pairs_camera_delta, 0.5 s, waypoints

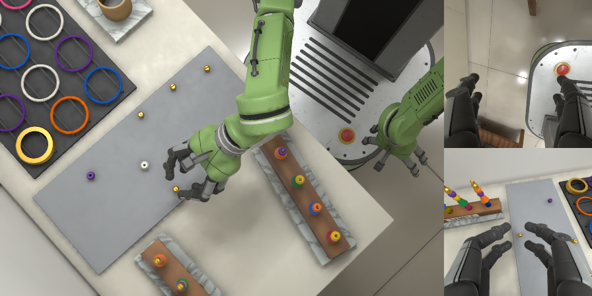R -67 58 1252, -53 46 72, -55 -83 12, 23, tips 18 -20 147, 18 19 147, -18 19 147, -18 -19 147. L 435 9 1768, 18 24 95, -79 -54 29, 126, tips 18 74 147, 18 -74 147, -18 -74 147, -18 74 147. Base. Camera 2146, 0 -14 -99

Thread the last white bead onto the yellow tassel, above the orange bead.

R: position x=-89 y=-28 z=+49 rotation rx=+0.0 ry=+0.1 rz=+2.9 grip=+1 thumb thumb_x=+0 thumb_y=+0 thumb_z=+0 index index_x=+0 index_y=+0 index_z=+0 middle middle_x=+0 middle_y=+0 middle_z=+0 ring ring_x=+0 ring_y=+0 ring_z=+0 | base forward=+0 left=+0 turn_left=+0.0
